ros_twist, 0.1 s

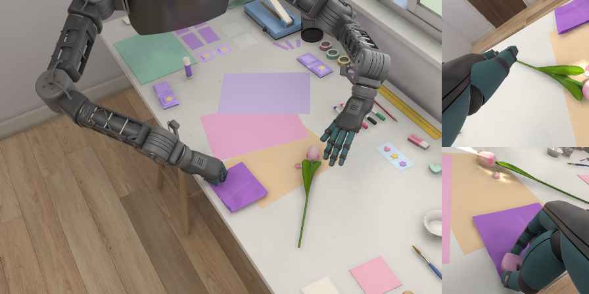R 572 -73 757, -20 17 -96, 59 81 2, 14, tips 15 27 124, 15 66 125, 7 45 63, -10 43 56. L 675 285 844, 13 2 -99, -56 82 -6, 30, tips 55 -104 74, 27 -143 97, 4 -153 102, -18 -145 98. Base. Camera 1622 -254 1953, -69 14 -71, 30 95 -11

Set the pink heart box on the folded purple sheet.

right_twist: {linear: {x: 0.000, y: 0.000, z: 0.000}, angular: {x: 0.00, y: 0.00, z: 0.00}}
right_gripper: {position: 0.022}
right_thumb: {thumb_x: 0.000, thumb_y: -0.057, thumb_z: 0.005}
right_index: {index_x: 0.002, index_y: 0.062, index_z: 0.003}
right_middle: {middle_x: 0.004, middle_y: -0.002, middle_z: 0.023}
right_ring: {ring_x: 0.000, ring_y: -0.004, ring_z: 0.023}
left_twist: {linear: {x: 0.000, y: 0.000, z: 0.000}, angular: {x: 0.00, y: 0.00, z: 0.00}}
left_gripper: {position: 0.029}
left_thumb: {thumb_x: 0.000, thumb_y: 0.000, thumb_z: 0.000}
left_index: {index_x: 0.000, index_y: 0.000, index_z: 0.000}
left_middle: {middle_x: 0.000, middle_y: 0.000, middle_z: 0.000}
left_ring: {ring_x: 0.000, ring_y: 0.000, ring_z: 0.000}
cmd_vel: {linear: {x: 0.000, y: 0.000}, angular: {z: 0.00}}
